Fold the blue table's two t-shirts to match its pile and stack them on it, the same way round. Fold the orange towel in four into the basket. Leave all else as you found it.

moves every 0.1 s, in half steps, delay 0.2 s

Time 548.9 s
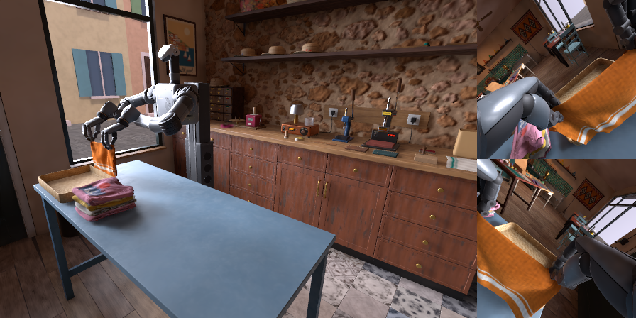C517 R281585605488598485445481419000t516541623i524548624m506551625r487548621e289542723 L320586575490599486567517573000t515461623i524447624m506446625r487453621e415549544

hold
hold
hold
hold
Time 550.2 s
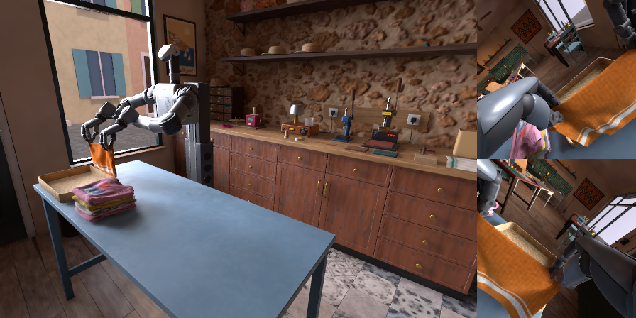C517 R278587602489598485445482419000t516541623i524548624m506551625r487548621e288545719 L318589571491599487567516573000t515461623i524447624m506446625r487453621e415549544

R482516475501500499500 L483518477501500499500
R482518475 L483518477
R480518477 L483518477
R480518477 L483520477503500500500
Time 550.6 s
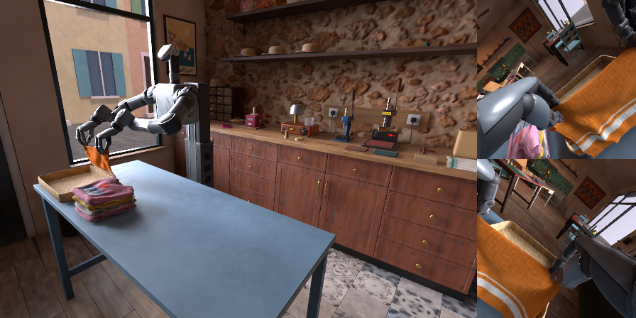C517 R274591597490599486445483418000t516541623i524548624m506551625r487548621e287548713 L314592566491599487567515573000t515461623i524447624m506446625r487453621e414549544

R482516475501500499500 L483520477e496496499
R482518475 L485520478
R482518475 L483518477500500500500
R482518475500500500500 L483518477501500499500
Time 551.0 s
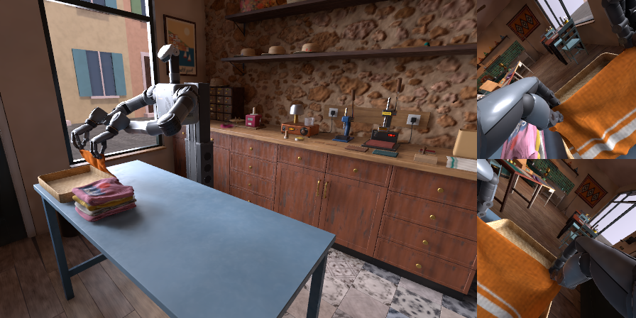C517 R270595591491599487445484418000t516541623i524548624m506551625r487548621e287551708 L310597561492599489567514573000t515461623i524447624m506446625r487453621e414549544

R480518477 L482518478
R480520477 L482520478501500499500
R480518477500500500500 L483520477
R482520475 L483520477503500500500
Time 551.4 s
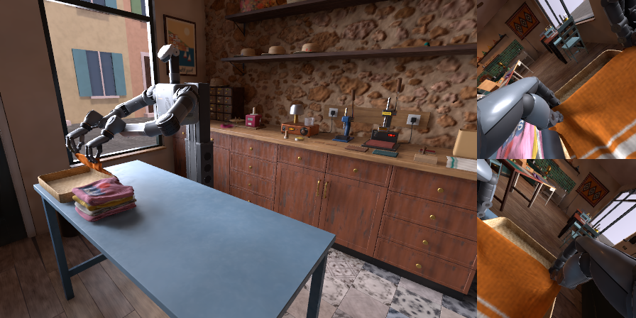C517 R266599586491599487445484418000t516541623i524548624m506551625r487548621e287553702 L307601556493599490567513573000t515461623i524447624m506446625r487453621e411550545

R482520475501500499500 L485520478504500498500
R482518475e499500472 L483520480
R483520477 L483520480501500499500
R482522478 L485522481501500499500
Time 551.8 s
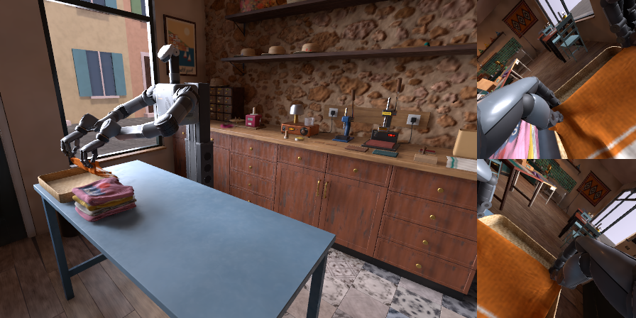C517 R261604580492599488445486418000t516541623i524548624m506551625r487548621e287554696 L302606551494599492567510573000t515461623i524447624m506446625r487453621e409551546

R483522480 L485524481501500499500
R485522478500500500500 L486524479503500497500
R483524480 L486522479504500498500e486498504
R483524480501500499500 L485522481
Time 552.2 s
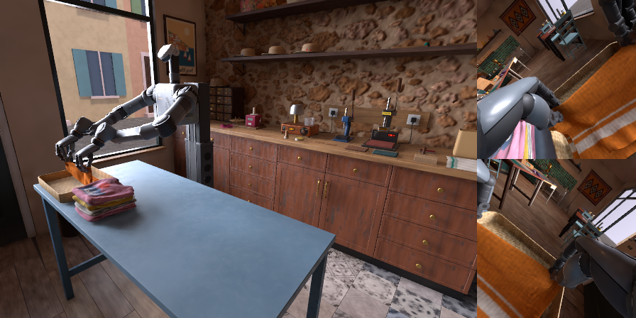C517 R258609576492599488445486418000t516541623i524548624m506551625r487548621e288556690 L299611547496600493567508574000t515461623i524447624m506446625r487453621e406552547

R483524480 L485524481501500499500
R483524480 L486526482503500497500
R485526481501500501500 L486526482504500498500
R486528482 L489528482
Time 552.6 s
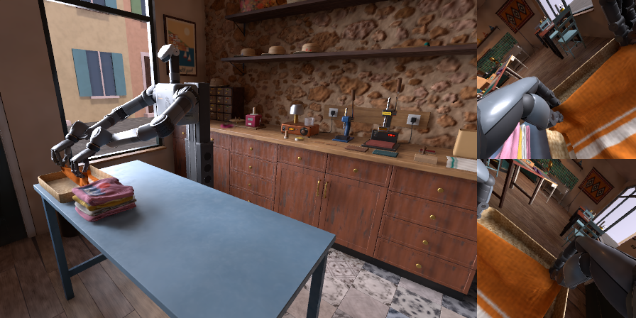C517 R254614571493599489445487418000t516541623i524548624m506551625r487548621e289557683 L296616543497600495567505574000t515461623i524447624m506446625r487453621e403553549

R488528484 L488528484501500499500
R489528485 L489528485503500497500
R491530486 L488528486503500497500
R489530488 L491528486503500497500
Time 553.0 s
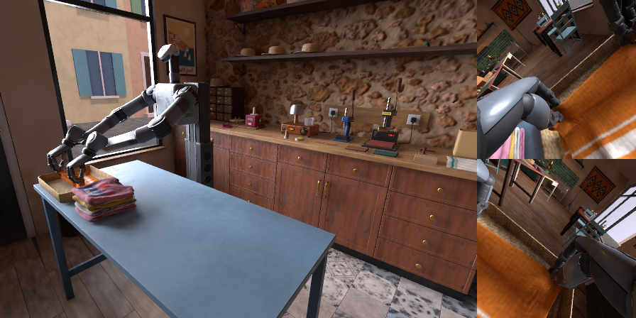C517 R251620567493599490445488417000t516541623i524548624m506551625r487548621e291559677 L293622539499600497567503574000t515461623i524447624m506446625r487453621e399555551

R492526490 L492522490
R495518493 L495516493503500500500
R498508496 L498508496
R500502500
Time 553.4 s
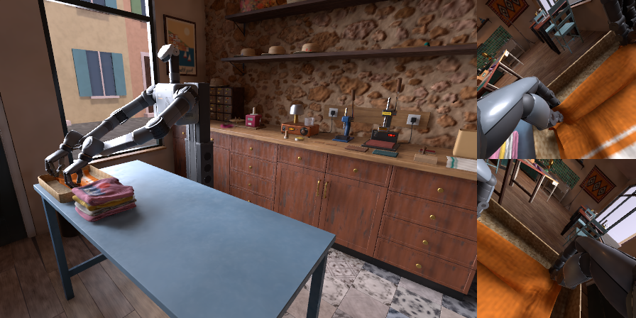C517 R249627565493599490445488417000t516541623i524548624m506551625r487548621e294560672 L291628536501600499568500574000t515461623i524447624m506446625r487453621e396556554

hold
hold
hold
R496504499 L499504499499500501500
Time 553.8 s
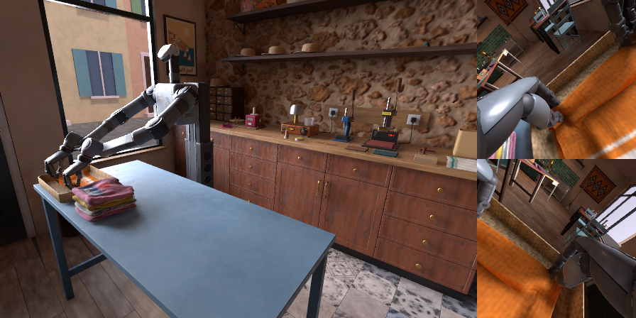C517 R249627564492599490445487417000t516541623i524548624m506551625r487548621e294561672 L291628536501600500567499574000t515461623i524447624m506446625r487453621e396556554

R493510496 L497506494496500502500
R493512493497500500500 L497506494496500502500
R493510493 L497506494497500503500
R496506496499502501500
L500502500499500501500
